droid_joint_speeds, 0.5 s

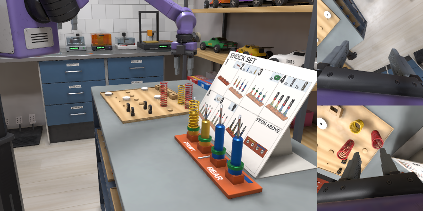R joints 118 -5 -48 93 74 -65 130, 474 -488 985, -1 0 -100, 4 -100 0, 45. L joints 155 13 23 102 -4 -72 49, 490 166 1153, 0 0 -100, 0 100 0, 94. Torso joints 836. Base. Camera -593 -950 1220, 83 45 -31, 48 -88 0

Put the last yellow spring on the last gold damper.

[-0.23, 0.02, 0.11, -0.32, -0.02, 0.05, 0.16, 0.52, 0.00, 0.00, 0.00, 0.01, 0.00, 0.00, 0.00, 0.00, 0.001, 0.000, 0.000, 0.000]
